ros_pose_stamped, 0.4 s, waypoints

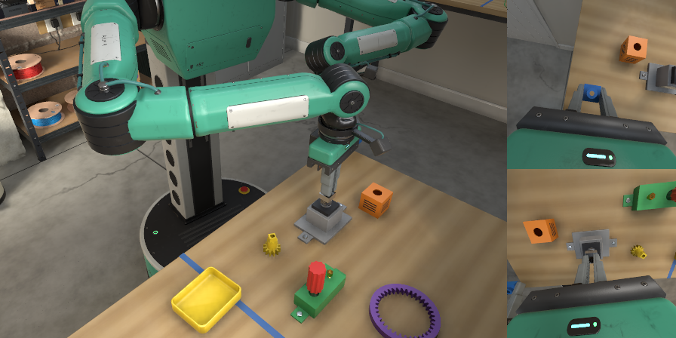R 616 -74 101, 1 0 -100, 27 -96 0, 9. L 506 118 77, 49 9 -86, 18 -98 0, 29. Base. Camera 1026 -559 630, -63 47 -62, 59 81 0
right_pose: {position: {x: 0.6156, y: -0.0742, z: 0.1007}, orientation: {x: 0.991, y: 0.135, z: 0.003, w: 0.000}}
right_gripper: {position: 0.0088}
left_pose: {position: {x: 0.5064, y: 0.1176, z: 0.0768}, orientation: {x: -0.962, y: -0.086, z: -0.259, w: 0.025}}
left_gripper: {position: 0.0288}
base: {forward: 0.0000, left: 0.0000, turn_left: 0.000}

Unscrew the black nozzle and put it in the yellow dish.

right_pose: {position: {x: 0.6149, y: -0.0753, z: 0.1009}, orientation: {x: 0.838, y: 0.545, z: 0.003, w: 0.001}}
right_gripper: {position: 0.0060}
left_pose: {position: {x: 0.5062, y: 0.1172, z: 0.0770}, orientation: {x: -0.961, y: -0.086, z: -0.260, w: 0.026}}
left_gripper: {position: 0.0194}
base: {forward: -0.0001, left: -0.0001, turn_left: -0.001}
